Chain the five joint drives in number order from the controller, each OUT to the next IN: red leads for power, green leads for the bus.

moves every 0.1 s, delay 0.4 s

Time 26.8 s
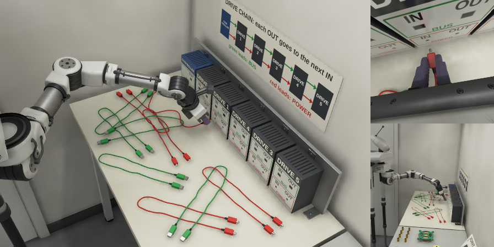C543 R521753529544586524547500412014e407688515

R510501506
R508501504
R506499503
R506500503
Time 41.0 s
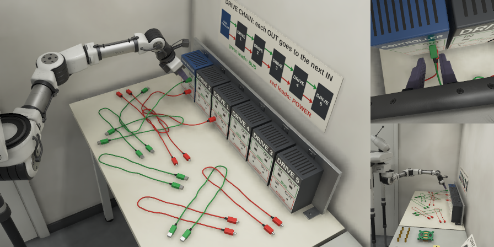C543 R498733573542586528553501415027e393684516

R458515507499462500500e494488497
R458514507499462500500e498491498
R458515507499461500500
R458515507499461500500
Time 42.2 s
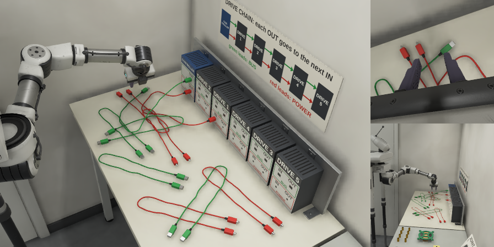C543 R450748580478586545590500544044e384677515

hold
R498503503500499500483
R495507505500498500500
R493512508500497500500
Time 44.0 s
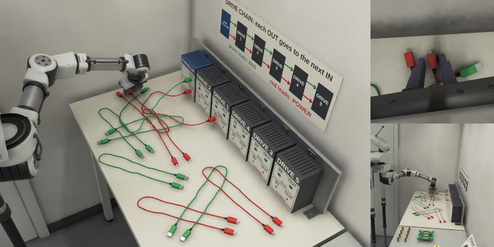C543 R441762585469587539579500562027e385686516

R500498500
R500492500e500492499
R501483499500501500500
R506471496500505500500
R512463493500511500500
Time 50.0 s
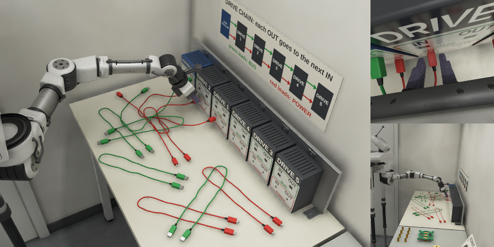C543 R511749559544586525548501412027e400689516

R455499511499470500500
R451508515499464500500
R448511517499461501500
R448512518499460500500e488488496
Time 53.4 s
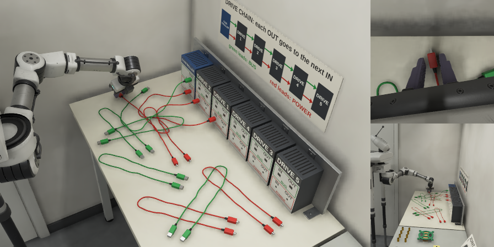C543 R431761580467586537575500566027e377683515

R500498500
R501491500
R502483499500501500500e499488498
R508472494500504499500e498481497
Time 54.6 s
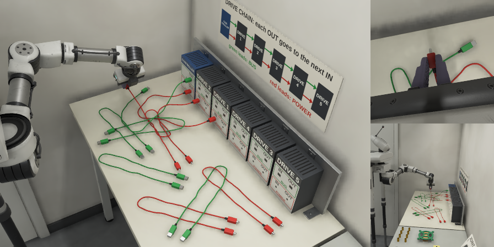C543 R442744572476587544588500548014e376673513

R547495464500527500500e513496500
R547495464500528500500e514498501
R547495464500528500500e516502502
R547494464500527500500e517501501
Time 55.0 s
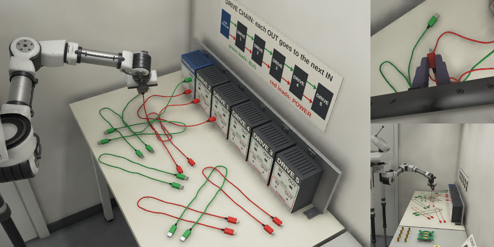C543 R459740560491586549598500517014e378669512

R547494464500527499500e519502501
R547493463500527499500e519503501
R547494463500527500500e522504501
R547495464500527500500e524505500
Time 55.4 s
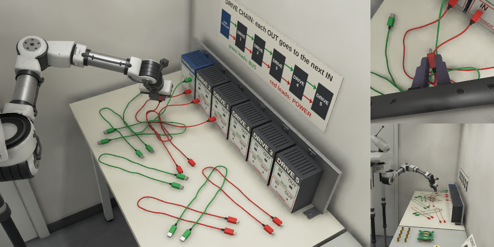C543 R478738546510587549598501479014e384668513

R547495464500527500500e525506500
R545496466500527499500e526508499
R543499468500525499500e527510499
R537509478500519500500
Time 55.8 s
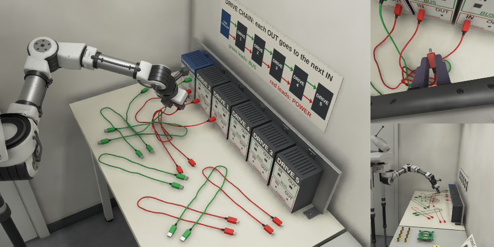C543 R499735529529587541581501441014e392669513

R531520487500513500500
R523533498
R517538504e516523500
R512535507e514518499
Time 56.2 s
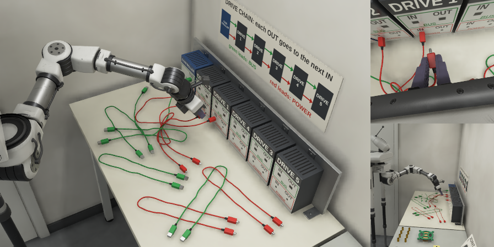C543 R517735517542587528554500416014e403672513

R509527505
R505515503
R502505501
hold
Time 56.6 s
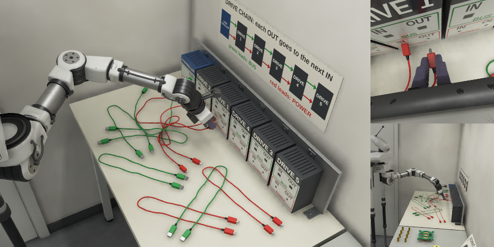C543 R526748516544587524548500412014e412681513

hold
hold
hold
R500500500
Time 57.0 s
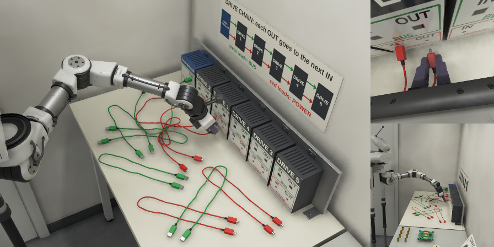C543 R528753517544587524548500412014e415685512

hold
hold
hold
hold
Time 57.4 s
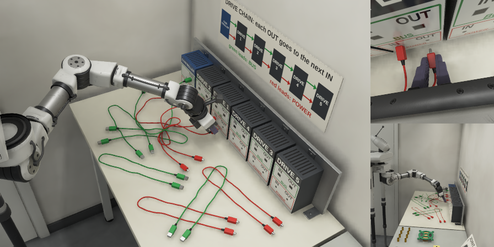C543 R528753517544587524548500412014e415685512

hold
hold
R505500503500501501500
R509500506500501502500
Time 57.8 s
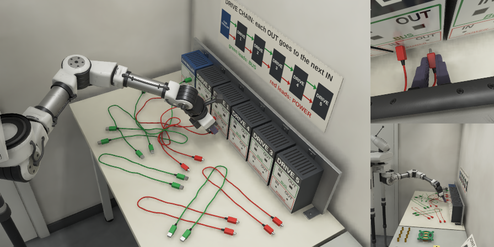C543 R528753517544587524548500412014e415685512

R510500506
R508500504
R506499504
R506500503
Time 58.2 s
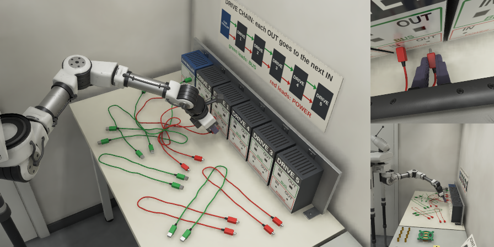C543 R529753518543587524547501412014e415685512

R508500504
R509500504
R510501505
R511501505
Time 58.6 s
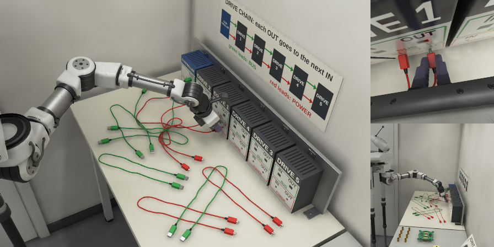C543 R532753520542588523547501412014e419686511

hold
hold
R503500501
R499500499e497495501
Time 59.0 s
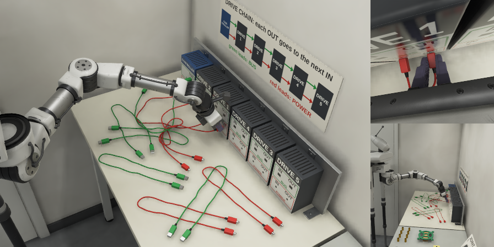C543 R534753521541588523547501412014e421686511

Re496496501
R499500499
hold
hold
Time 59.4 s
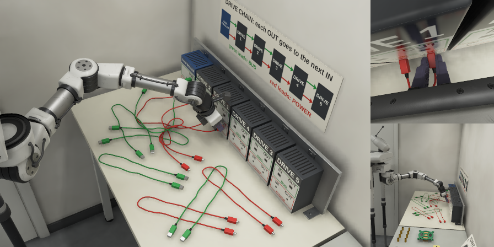C543 R534753521541588524547501412014e421687511

hold
R500500499
R500500500500500501513
R501500500
hold
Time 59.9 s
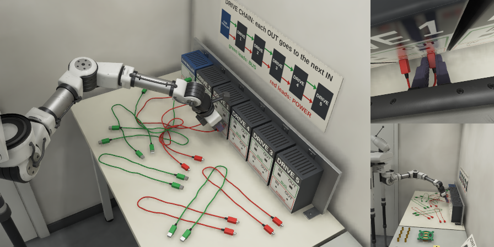C543 R534753521543587524547501412014e420686511

hold
R500500500
hold
hold
hold
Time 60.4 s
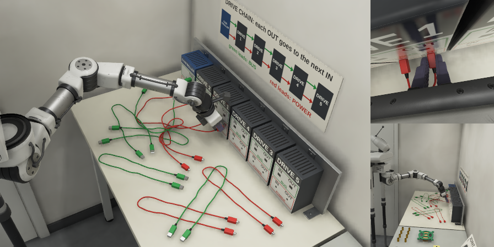C543 R534753521542588524547502412021e421686511

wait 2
R496494498
R492489495
R485484490500504499500
R480484484500510499500
R474488476500519500500e468492508
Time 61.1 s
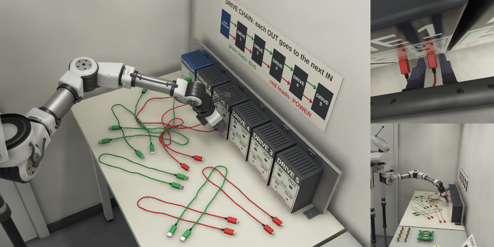C543 R534753521542588524547502412027e421686511

R471493469500526500517e464496508
R467500464499532499500e461503508
R466504462499534499500
R469509464500533499500
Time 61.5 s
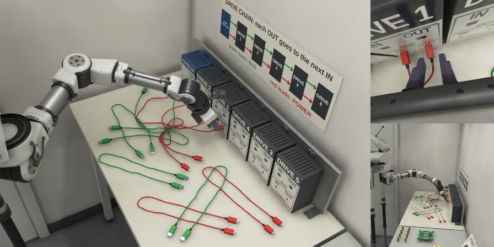C543 R530748518543587523544501410027e414683512

R473513468500529500500
R480516475499523500500
R486515483499516500500
R493510492
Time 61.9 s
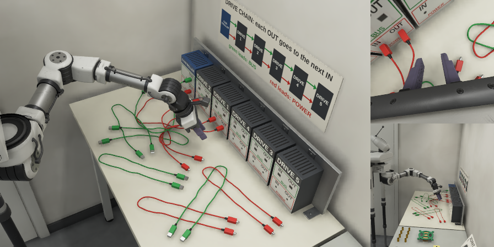C543 R516746503549587502503501400041e399683515

R497504497500503500500
Re499496500
hold
hold
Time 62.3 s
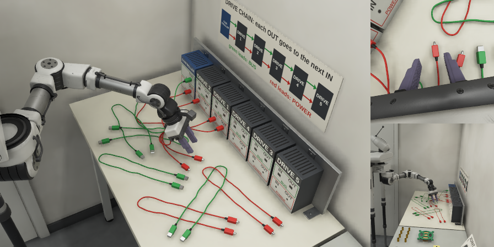C543 R508752493548587485470500405044e391691516

hold
R504504499500500500483
R507508498500501500500
R510512496500502501500
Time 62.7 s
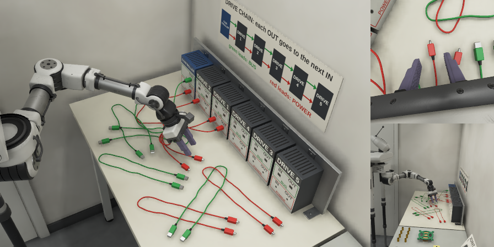C543 R507753492548586484468500405044e391690516

R511514497500503500500
R509514497500502500500
R507513498
R504510499
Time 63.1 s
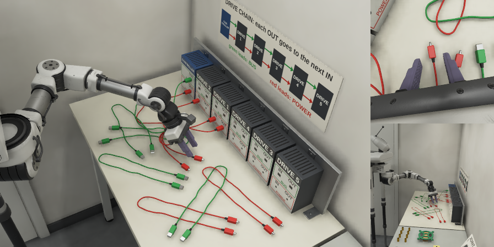C543 R509755491547587484467500406034e393691516

R502507499
R501504499
hold
hold
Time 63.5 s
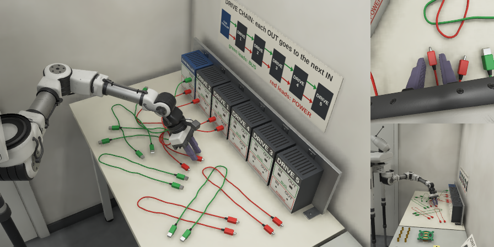C543 R512760490547587482465500406027e397695516

hold
R500499500500500500473
hold
hold
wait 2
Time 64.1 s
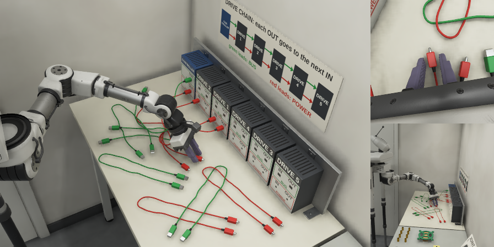C543 R513762490547587482465500406027e398696516

hold
R500496501
R500488501
R499478507500497500500
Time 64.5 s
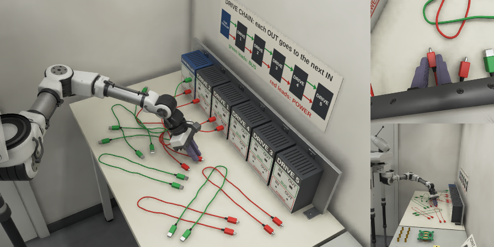C543 R513761490547587482465500406015e398696516

R498471514500493500500e494479500
R497470527499487500500e490476500
R495474539499481500500
R494483550500476500500
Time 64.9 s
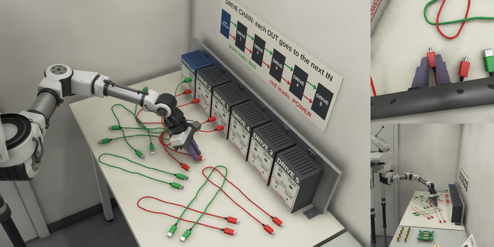C543 R513760490547587482465500406014e398695516

R494493555500474500500e490488499
R494500558500473500500e494490499
R493503558500472500500e496494500
R494504557500473500500e501496500
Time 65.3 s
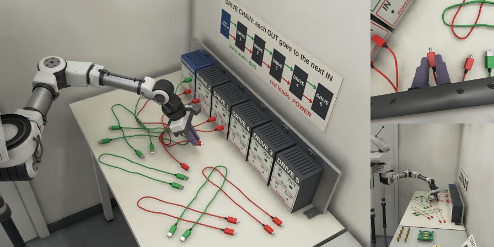C543 R511748500549587490481499402014e394687516

R497505554500474500500e507498500
R503508546501480500500e512500499
R510509534501486500500
R515511523501493500500
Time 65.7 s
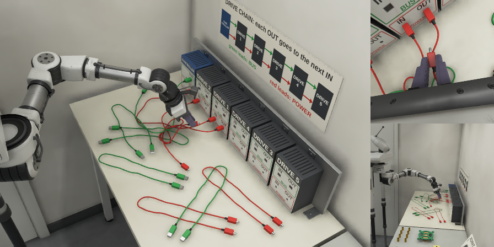C543 R508747522549587508518499402014e390684516

R516509514500497500500
R512508507
hold
hold
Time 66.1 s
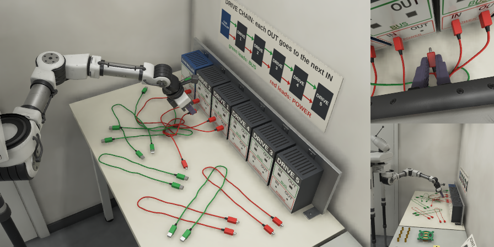C543 R509750541545587522545500411014e395684516

hold
hold
R504500502500500502500
R507500504499500504500
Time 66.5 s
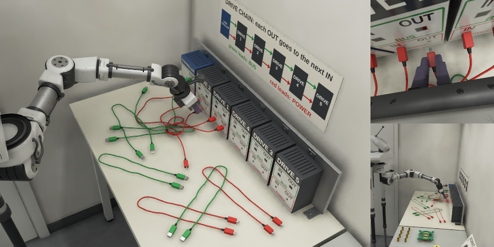C543 R514753545544587524548500412014e401687516

R509500504
R507500503
R506500503
R507500503
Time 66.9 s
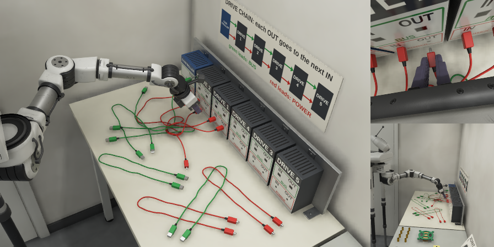C543 R514753545544587524548500412014e401687515

R508501504
R509501504
R510501505
R511501506
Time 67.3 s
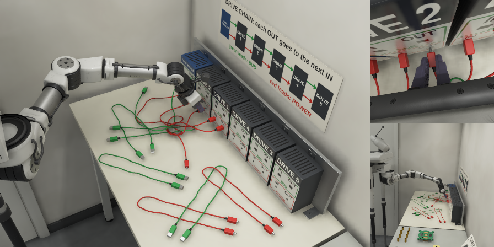C543 R517753547540589523548501412014e406688515

R509501505
R508501504
hold
hold
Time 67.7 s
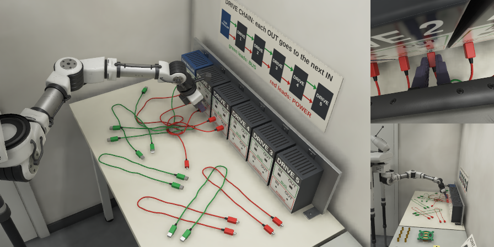C543 R518753547540589522548501412014e408688514

hold
R503501501e497496500
R499500499
hold
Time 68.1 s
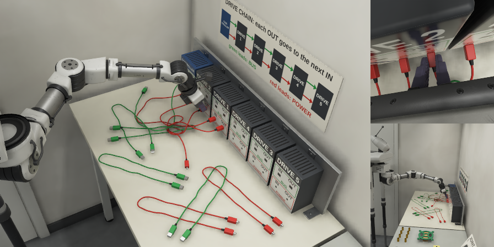C543 R518753548539589522548501412014e409689514

R499500499
hold
hold
R500500499
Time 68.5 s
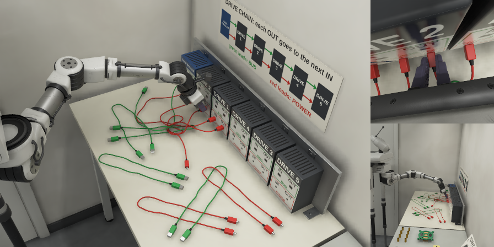C543 R518753548541588523548501412014e408687514

R501500500500501500513
hold
hold
hold
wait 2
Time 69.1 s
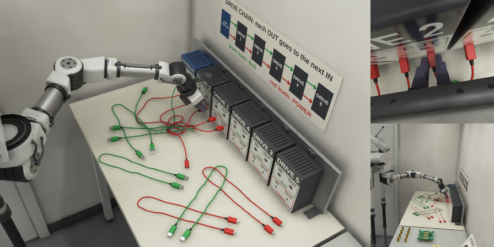C543 R518753548541588523547501412014e408688514

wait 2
R495493498
R490486494500501500500
R483481490500506500500
R477483486500514500500
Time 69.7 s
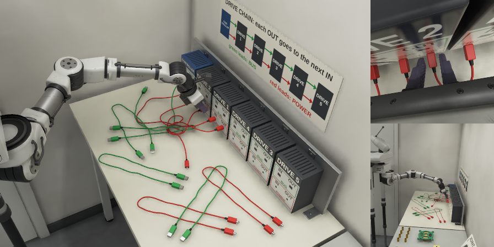C543 R519753548541588523547501412027e408688514

R472489482500525500500e461500504
R469496478500534500517e461510504
R468500475500539499500e462516502
R467502475500542499500
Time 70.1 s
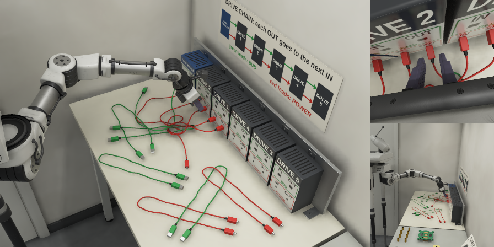C543 R514747545542588521542501409027e403685515

R466503474500543500500
R467501474500543500500e481519499
R467502473499542500500e489517499
R467502474499542499500e493515499
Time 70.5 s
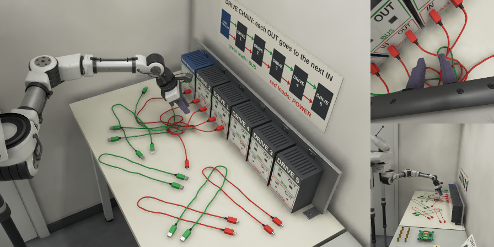C543 R503745537547588503504501400027e388688516

R467503474499543500500e497513499
R467503474499543500500e501506500
R468506475499541500500
R470512477499537500500
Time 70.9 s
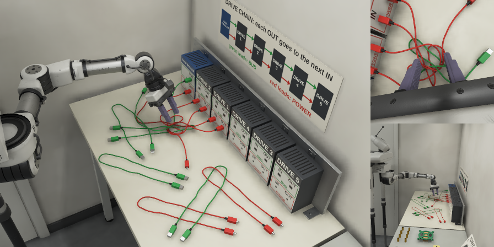C543 R489746525540588473443501418044e379696516

R477516482500530501500
R484517487500522501500e506506500
R491512493500512501500
hold
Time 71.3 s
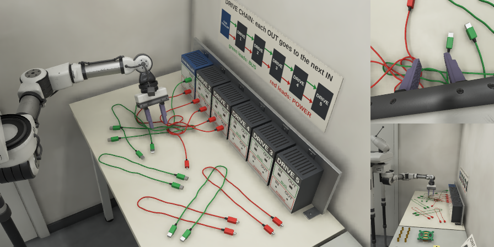C543 R476747515520587454407501462044e378700516

hold
hold
R501503496500500500483
R501507491
